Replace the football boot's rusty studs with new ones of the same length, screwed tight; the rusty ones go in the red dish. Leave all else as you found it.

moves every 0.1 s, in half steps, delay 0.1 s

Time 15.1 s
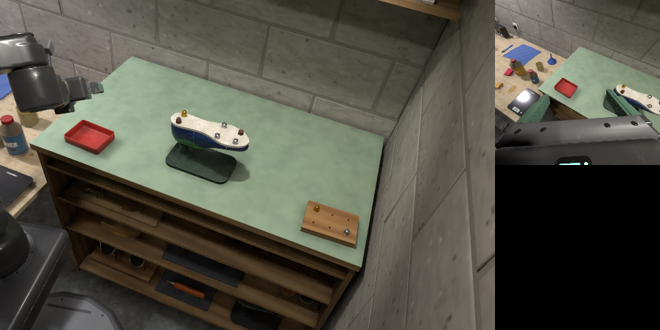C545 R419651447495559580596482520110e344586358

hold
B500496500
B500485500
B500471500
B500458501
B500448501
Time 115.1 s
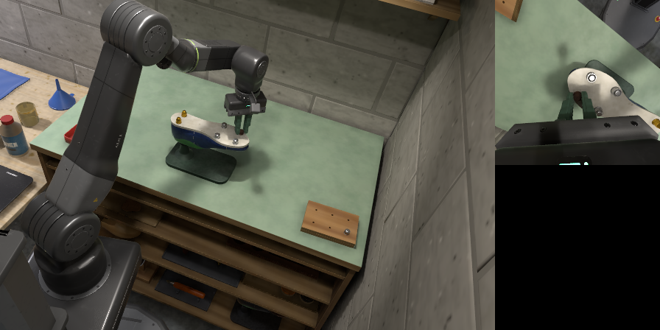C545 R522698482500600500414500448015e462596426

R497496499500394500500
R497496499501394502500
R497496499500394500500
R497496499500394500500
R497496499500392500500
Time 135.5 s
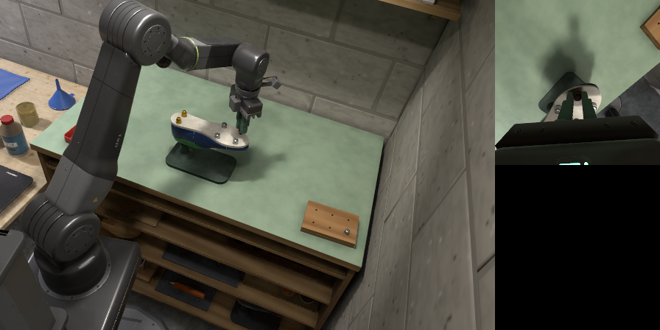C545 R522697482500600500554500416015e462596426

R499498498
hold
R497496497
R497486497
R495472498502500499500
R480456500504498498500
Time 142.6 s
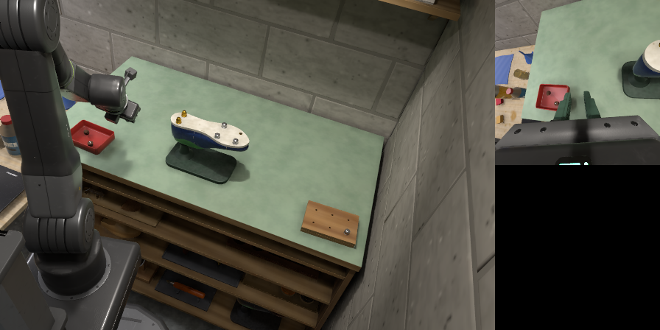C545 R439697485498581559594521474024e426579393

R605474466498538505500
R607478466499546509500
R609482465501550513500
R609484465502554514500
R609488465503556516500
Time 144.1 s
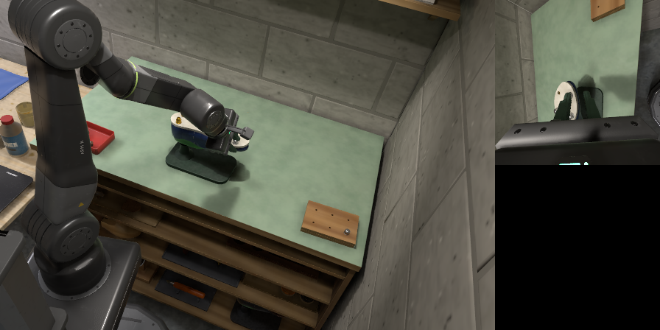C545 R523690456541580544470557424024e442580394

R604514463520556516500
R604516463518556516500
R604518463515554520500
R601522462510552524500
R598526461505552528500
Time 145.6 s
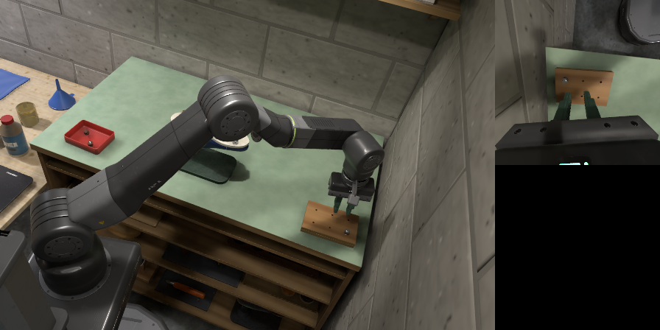C545 R600718425503600501401503516024e512628409

R539544484499504507500
R519536490
R507518495
hold
hold
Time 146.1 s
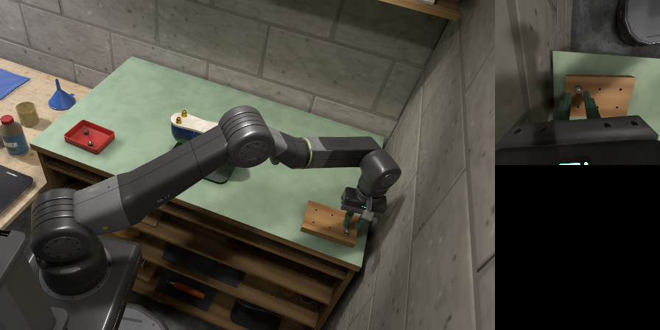C545 R606725423500600501402500518024e518639409

hold
hold
R496496500
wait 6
R495516498498500501500
R495534498
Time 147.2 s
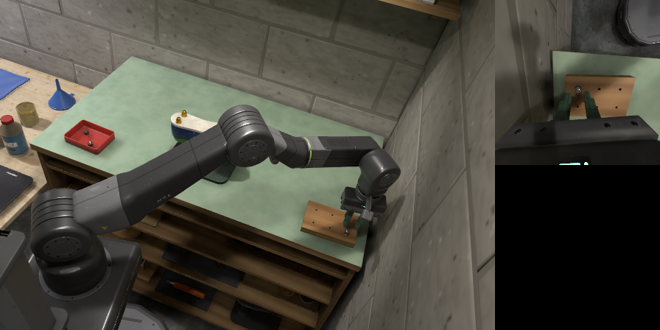C545 R606726423500600501402500518024e518639409

R497536499
R497526499
R497512499
hold
hold
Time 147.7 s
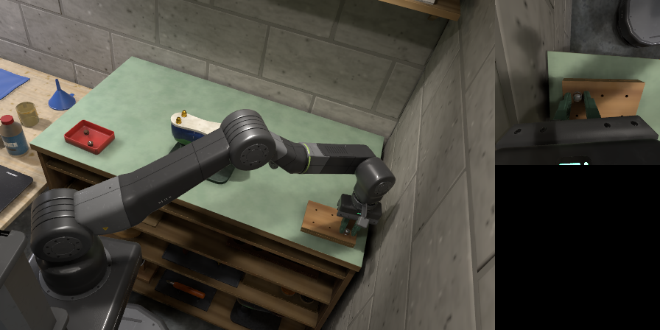C545 R606733423500600500402500518024e520642410

R497498499500500500476
hold
hold
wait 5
R497484499
R496470500
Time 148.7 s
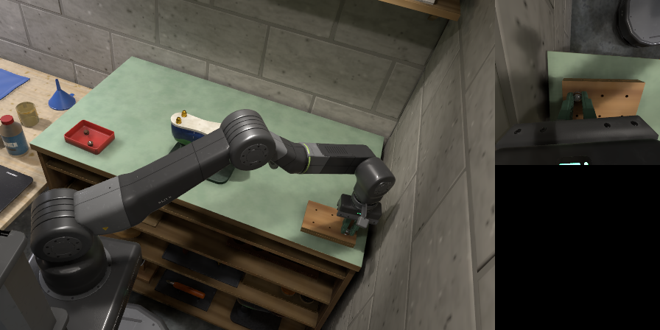C545 R605733423499600500402499518015e519641410

R484456509502496495500
R470448521503490492500
R451444538505476485500
R438450548506460478500
R432454550505452476500
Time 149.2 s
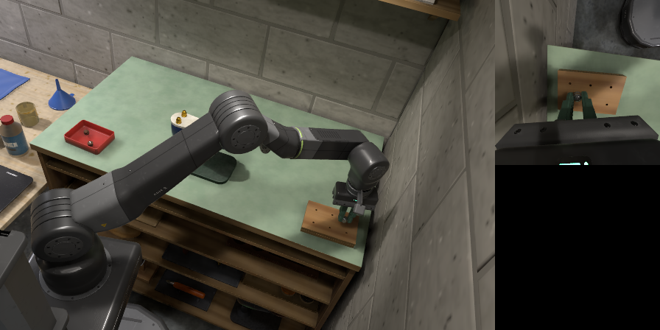C545 R598720429509600503400508504015e507622411

R437460551504450474500
R440466549504448472500
R441468546502446473500
R443468544499446477500
R443470544496446480500
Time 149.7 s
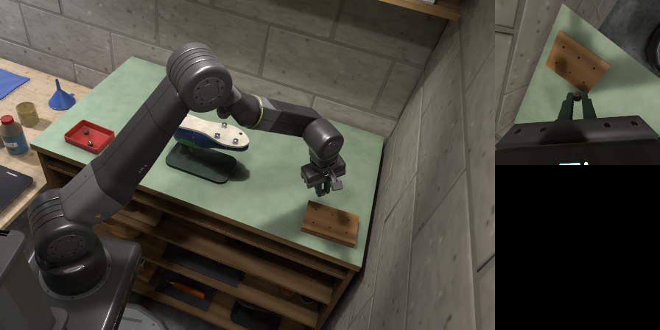C545 R581710443529595515416533457015e488604412

R440470543491444484500
R440470543488444488500
R439472541485444491500
R437474542482444494500
R437474540482446499500
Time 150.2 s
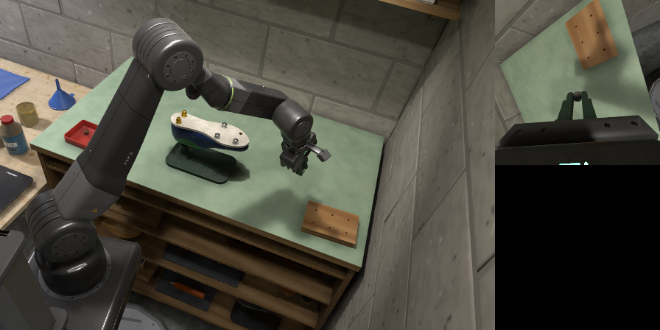C545 R565703455531593521455534417015e475596413

R438474537479446502500
R438474537479446507500
R436474538478446509500
R436474538479446511500
R433474537479446513500
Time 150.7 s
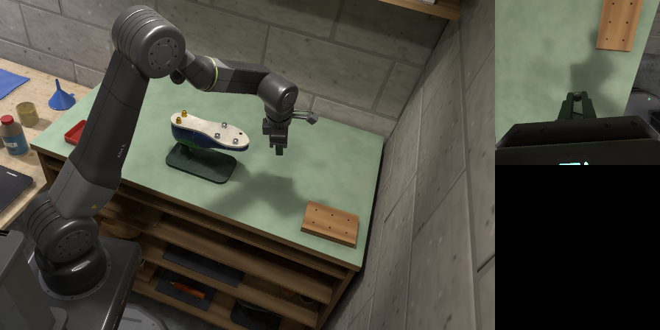C545 R547696467516598515504514401015e468594416

R428472541479446513500
R425472545481448512500
R427476544485456511500
R434482539489464509500
R452494529494476507500
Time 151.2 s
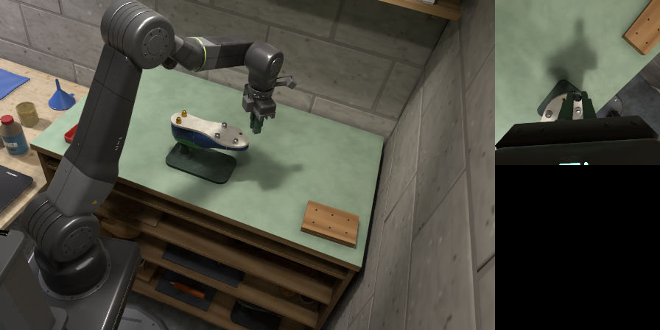C545 R528689479502600501548500412015e462595423

R469506520499490503500
R483506507
hold
R497498499502500499500
hold
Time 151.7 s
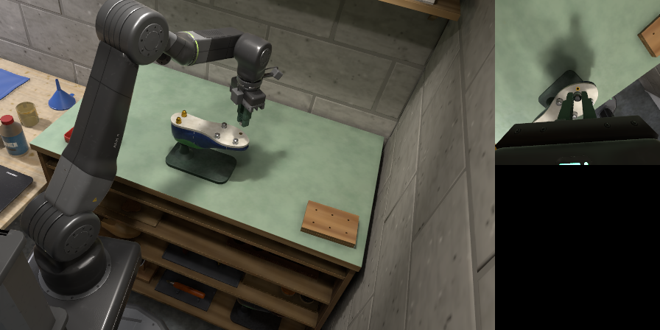C545 R523690482500600500555500416015e461595424

hold
hold
hold
hold
hold
hold
R498498496
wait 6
R497514497
R497528497
R497528497
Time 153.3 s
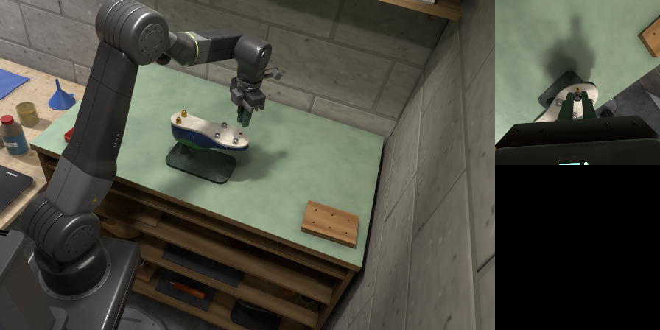C545 R523693482500600500555500416015e461595425

R497520497
R497514497
R497510499
R499508498
R498508496
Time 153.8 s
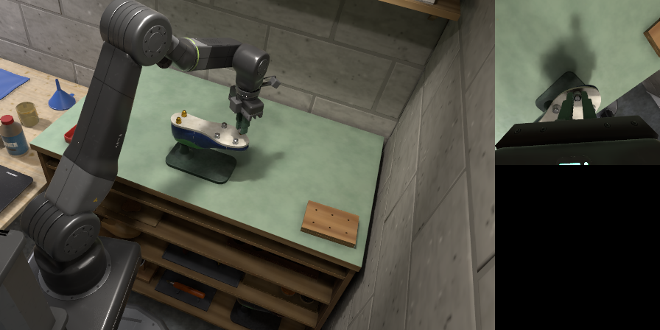C545 R523698482500600500555500416015e462597426

hold
hold
R497502499500544500500
R497502499500590500500
R497502499500604500500
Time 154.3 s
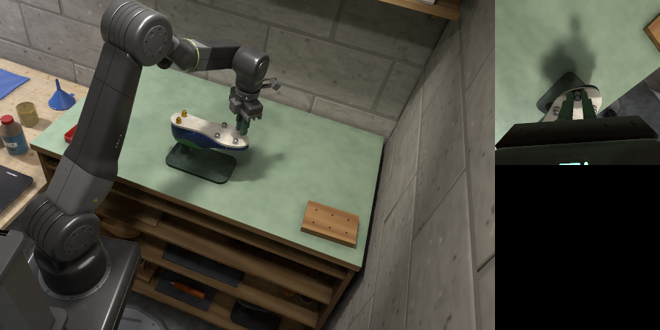C545 R523698482500600500534500406015e462597426

R497502499500606500500
R497502499500606500500
R497502499500606500500
R497502499500606500500
R497502499500606500500
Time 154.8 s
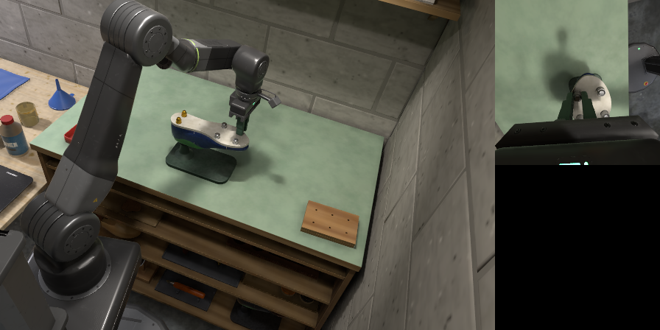C545 R523698482500600500439500421015e462596426

R497502499500606500500
R497502499500606500500
R498502501500606500500
R498502501500606500500
R498502501500606500500
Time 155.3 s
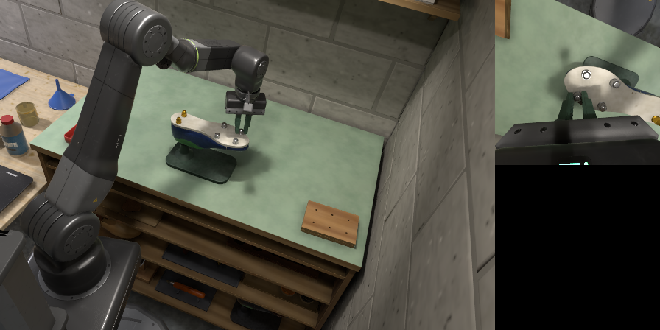C545 R522698482500600500400500510015e462596426

R498502501500606500500
R500502500500606500500
R500502500500606500500
R500502500500606500500
R500502500500606500500
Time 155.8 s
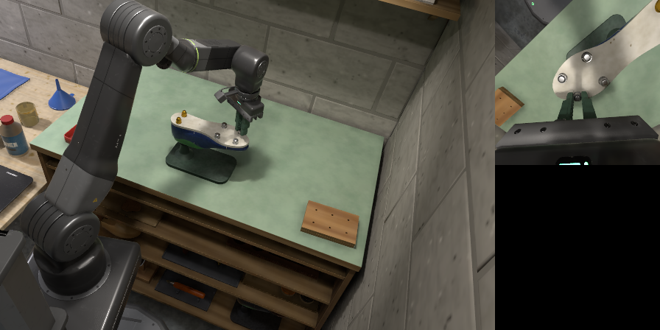C545 R522698482500600500455500589015e462597426

R500502500500606500500
R499502498500606500500
R499502498500606500500
R499502498500608500500
R499502498499608498500
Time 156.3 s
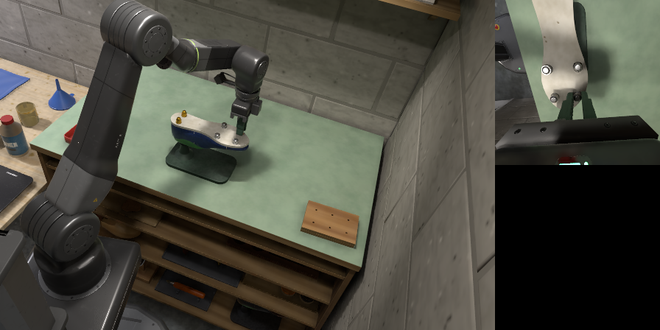C545 R522698482500600500552500585015e462597426

R499502498500606500500
R499502498500606500500
R499502498500606500500
R499504498500606500500
R499504498500598500500
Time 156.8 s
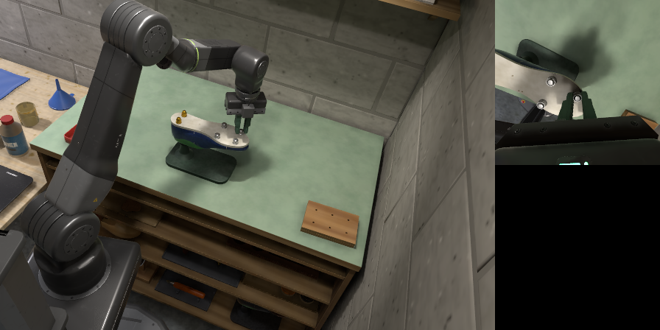C545 R522698482500600500600500501015e462597426

R499504498500562500500
hold
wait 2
R499498498
hold
hold
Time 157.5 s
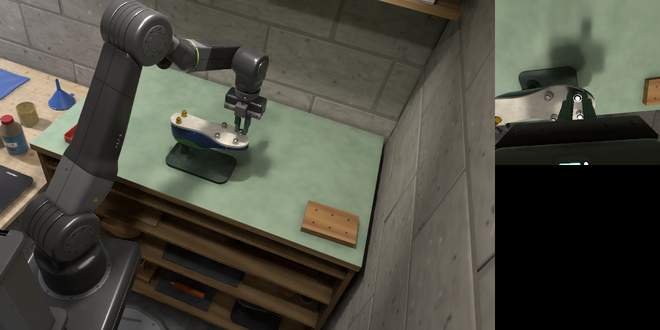C545 R522698482500600500594500465015e462597426

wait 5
R497498499500500500514
R497498499500500500509
hold
hold
hold
R498498496
R498498496500490500500
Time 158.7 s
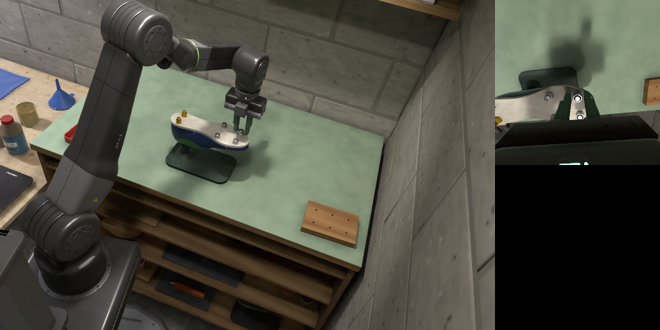C545 R523698482500600500594500465024e462597426

R497500497500450500500
R497502499500412500500
R497502499500396500500
R499498498500394500500
R497498497500394500500
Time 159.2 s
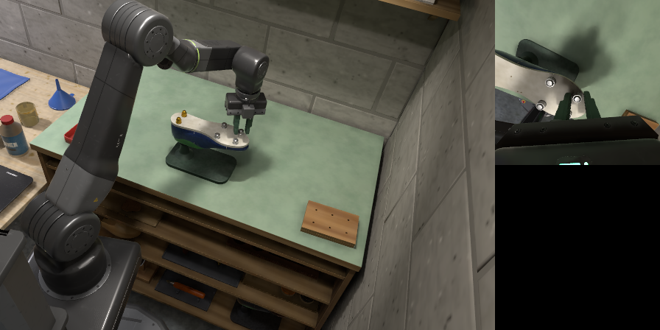C545 R523699482500600500592500540024e462597427

R497498497500394500500
R497498499500394500500
R499496498500392500500
R498498496500392500500
R497498497500394500500
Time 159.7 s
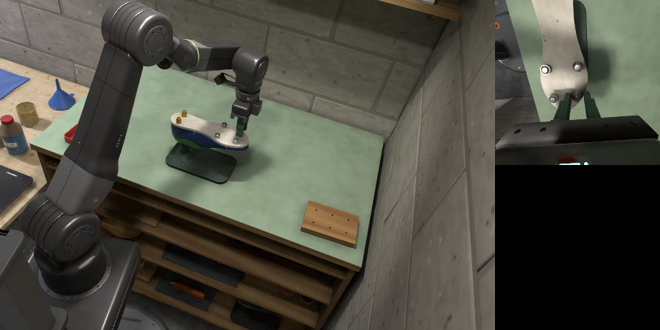C545 R523699482500600500513500599024e462597427

R497498499500394500500
R497498499501394502500
R499498498501394502500
R499498498500394500500
R497498497500394500500
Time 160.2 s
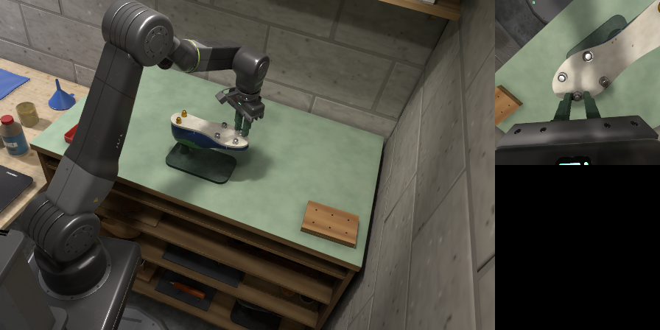C545 R523699482500600500422500563024e462597427

R497498497500392500500
R497496497502392499500
R497496499502394499500
R499498498500394500500
R499498498500394500500
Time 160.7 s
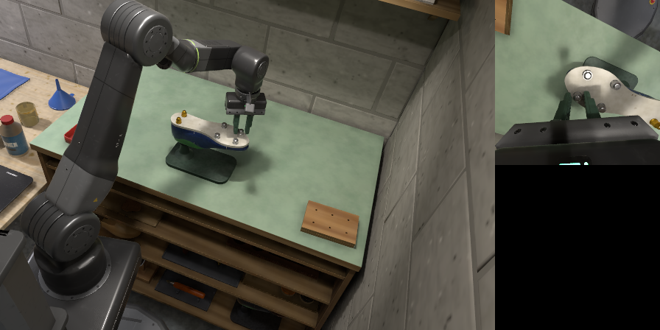C545 R523699482500600500406500465024e462597427

R497498499500394500500
R497498497500394500500
R497498497500392500500
R497498497502392499500
R497498499502394499500
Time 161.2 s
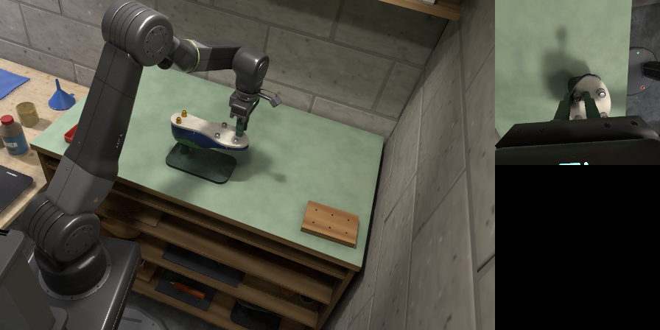C545 R522699482500600500482500402024e462597427

R499496498500394500500
R499498498500394500500
R497498499500404500500
R497498497500444500500
R497498499500482500500
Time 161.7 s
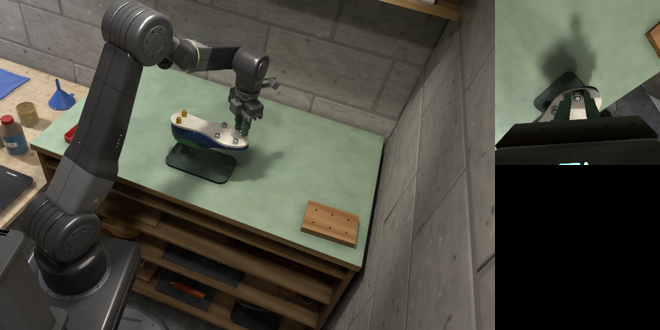C545 R522699482500600499562500422024e462597427

hold
R497498499502500499476
hold
hold
hold
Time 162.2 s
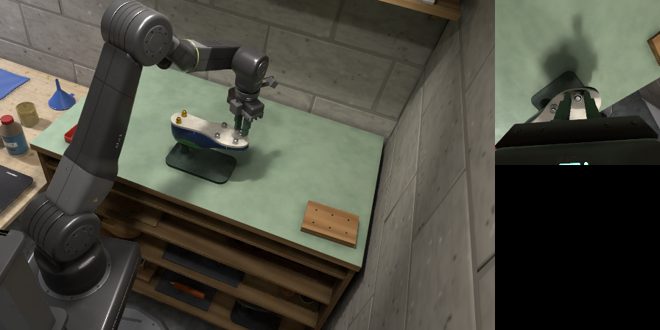C545 R522699482500600500563500423023e462597427

hold
hold
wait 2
R497498499500546500500
R497498499500592500500
R497498499500606500500
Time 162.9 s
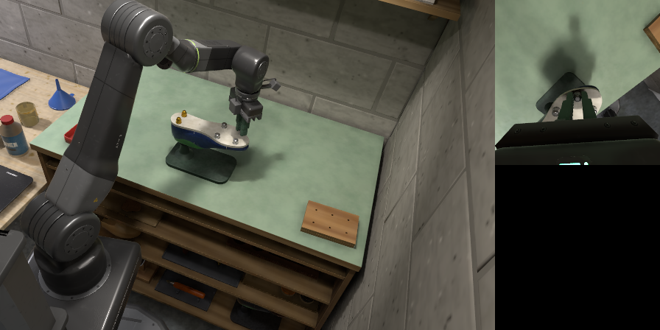C545 R523699482500600500533500406015e462597426

R497498499500606500500
R497498499500606500500
R497498499500608500500
R497498499500608500500
R497498499500606500500
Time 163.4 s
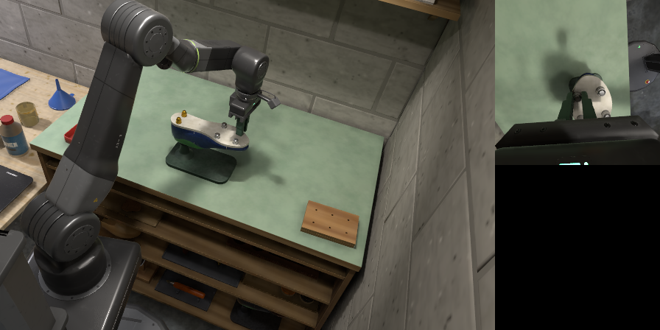C545 R523699482500600500436500423015e462597426

R497498499500606500500
R497498499500606500500
R498498501500606500500
R498498501500608500500
R498498501500608500500
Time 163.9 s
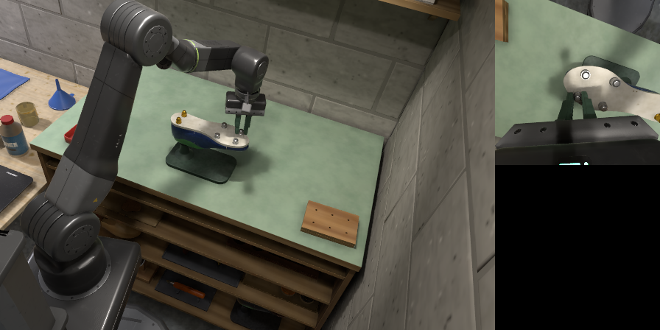C545 R522699482500600500401500515015e462597426

R498498501500606500500
R498498501500606500500
R500498500500606500500
R500498500500606500500
R500498500502608499500
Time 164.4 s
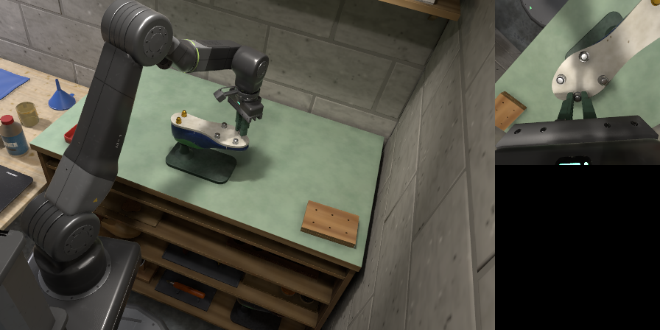C545 R522699482500600499461500592015e462597427

R500498500501608497500
R500498500499606498500
R499498498500606500500
R499498498502608499500
R499498498499608498500
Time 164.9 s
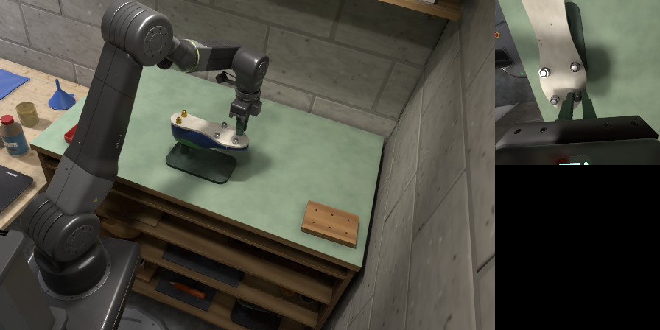C545 R522699482500600500559500581015e462597427

R499498498499606498500
R499498498500606500500
R499500498500606500500
R499500498499606498500
R499500498499600498514
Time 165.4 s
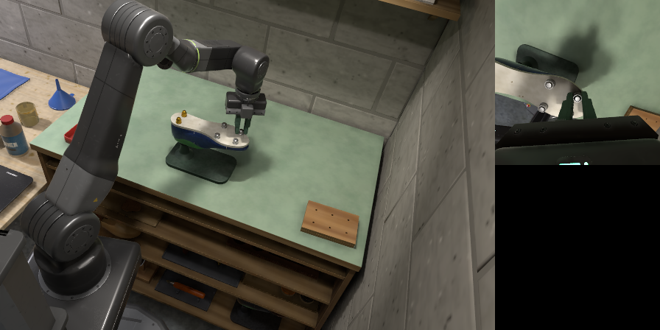C545 R522699482500600500600500491015e462597427

R499500498499562498509
hold
R497498499500502500500
hold
hold
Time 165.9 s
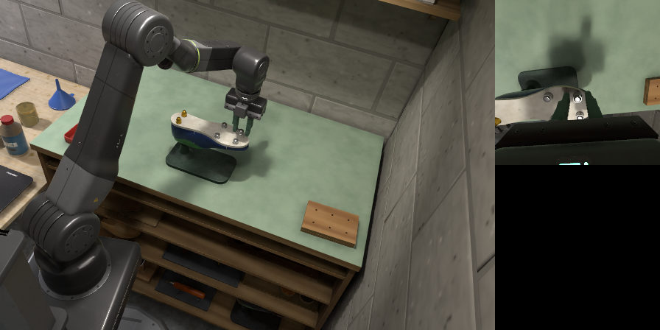C545 R523699482500600500593500464029e462597427

R498498496
R498498496502500499505
hold
hold
R497498499500492500500
R497498499500454500500
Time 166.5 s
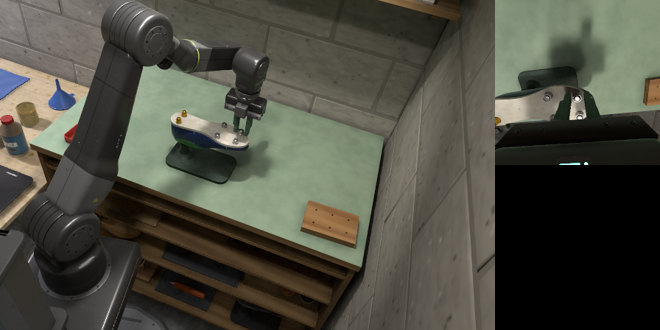C545 R523699482500600500594500467024e462597427

R497498499500414500500
R497498499500398500500
R497498497500394500500
R498498496500392500500
R499498498500392500500
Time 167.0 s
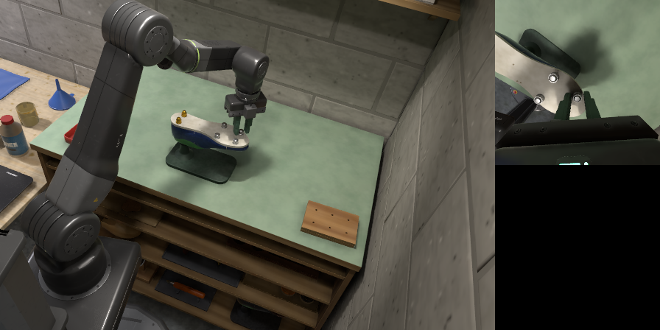C545 R522699482500600500583500556024e462597427

R497498499500394500500
R497498497500394500500
R497496497502394499500
R497496499500394500500
R499498498500394500500
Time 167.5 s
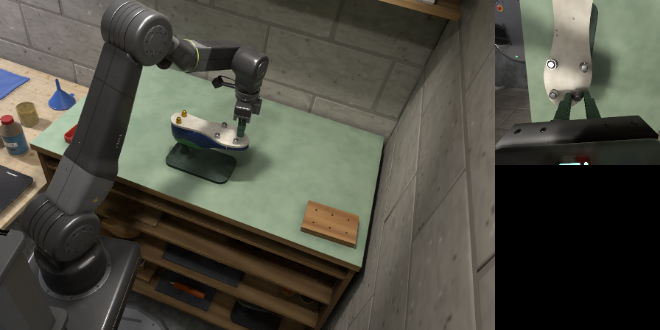C545 R522699482500600500495500600024e462597427

R499500498500394500500
R497498499500394500500
R497496499500392500500
R497498497500392500500
R497498497500394500500
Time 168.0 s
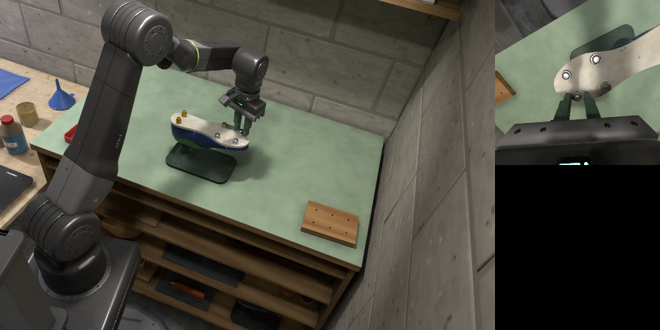C545 R522699482500600500412500547024e462597427

R497498499500394500500
R499498498500394500500
R499498498500394500500
R497496499500394500500
R497496497500392500500
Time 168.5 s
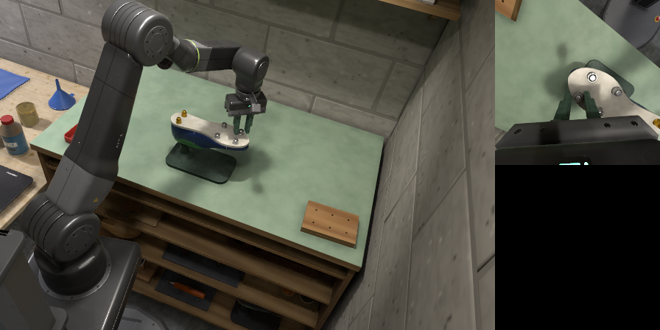C545 R523699482500600500414500449024e462597427

R497498497500392500500
R498498496500394500500
R499498498500394500500
R497498499500394500500
R497498499500394500500
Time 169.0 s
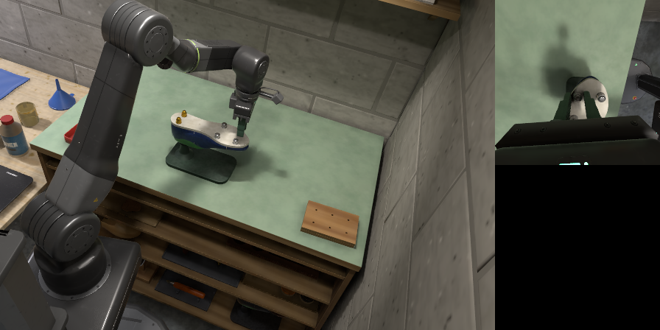C545 R523699482500600499500499400024e462597427

R497498497502394499500
R497498497503400501500
R499496498500438500500
R499498498500480500500
hold
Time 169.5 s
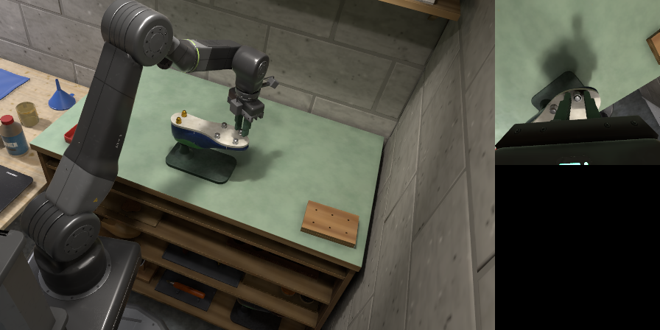C545 R523699482500600500563500423024e462597427

R497498499500500500476
hold
hold
hold
R497498497
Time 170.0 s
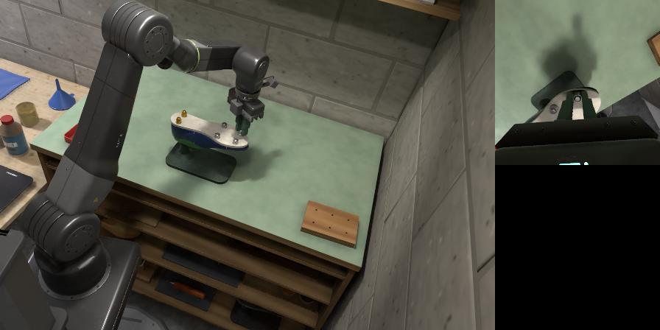C545 R523699482500600500563500423015e462597427

hold
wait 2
R497498497500546500500
R497498497500592500500
R497498497500606500500
R497498499500608500500
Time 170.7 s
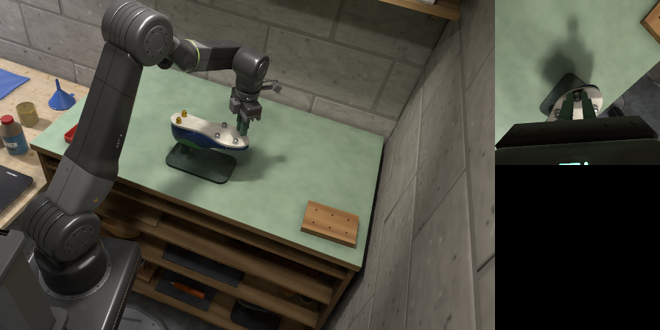C545 R523699482500600500524500403015e462597426

R497498499500608500500
R497498499500608500500
R497498499500606500500
R497498499500606500500
R498498501500608500500
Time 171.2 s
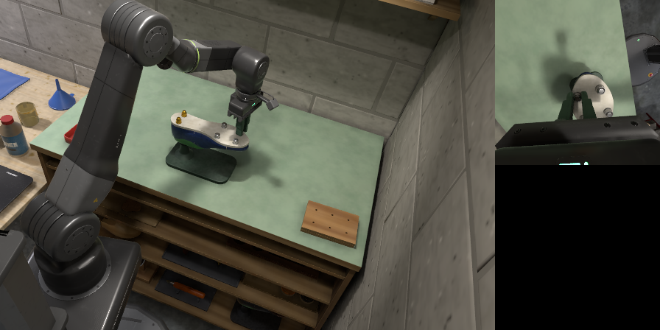C545 R523699482500600500429500430015e462597426

R498498501500608500500
R498498501500606500500
R498498501500606500500
R498498501500606500500
R498498501500606500500
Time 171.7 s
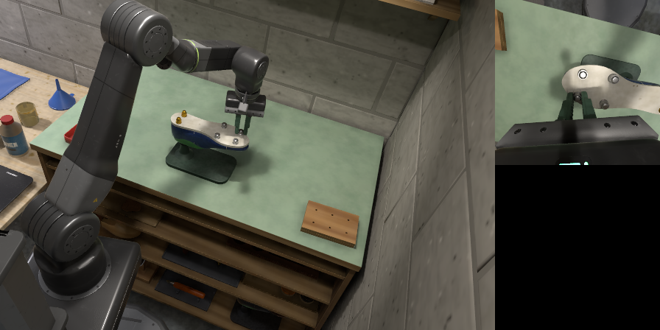C545 R522699482500600500403500525015e462597427

R500498500500608500500
R500498500500608500500
R500498500501606497500
R500498500501606497500
R500498500499606498500
